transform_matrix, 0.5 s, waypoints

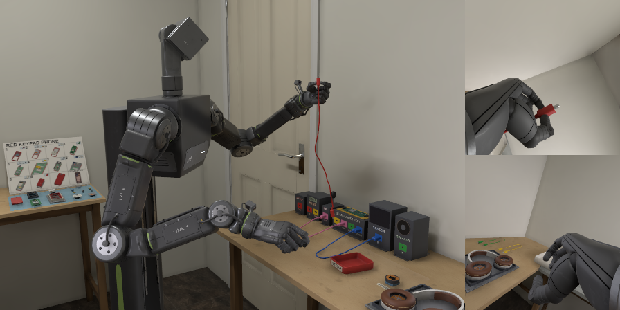R 484 -265 204, 62 24 -75, 76 -42 50, 17, tips 14 18 90, 14 60 92, 6 37 62, -8 34 55, -18 33 50. L 473 273 583, 1 -89 46, -100 -1 0, 2, tips 15 -28 90, 16 -46 91, 5 -38 52, -8 -37 46, -19 -35 43. Base. Camera 615 -1260 623, -28 94 -18, 96 28 -2
right matrix: 0.194 0.761 0.619 0.484 0.876 -0.418 0.240 -0.265 0.441 0.496 -0.748 0.204; gripper: 0.017; thumb: 0.014 0.018 0.090; index: 0.014 0.060 0.092; middle: 0.006 0.037 0.062; ring: -0.008 0.034 0.055; little: -0.018 0.033 0.050
left matrix: -0.009 -1.000 0.012 0.473 0.456 -0.015 -0.890 0.273 0.890 -0.002 0.456 0.583; gripper: 0.002; thumb: 0.015 -0.028 0.090; index: 0.016 -0.046 0.091; middle: 0.005 -0.038 0.052; ring: -0.008 -0.037 0.046; little: -0.019 -0.035 0.043
base: 0.000 0.000 0.000

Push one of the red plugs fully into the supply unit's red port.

right matrix: 0.193 0.761 0.620 0.483 0.876 -0.418 0.240 -0.266 0.442 0.496 -0.747 0.204; thumb: 0.013 0.018 0.090; ring: -0.008 0.033 0.055; little: -0.018 0.033 0.049
left matrix: -0.010 -1.000 0.011 0.472 0.456 -0.014 -0.890 0.272 0.890 -0.003 0.456 0.584; gripper: 0.000; thumb: 0.017 -0.042 0.083; index: 0.018 -0.033 0.082; ring: -0.009 -0.037 0.046; little: -0.018 -0.035 0.042
base: -0.026 -0.002 -0.206
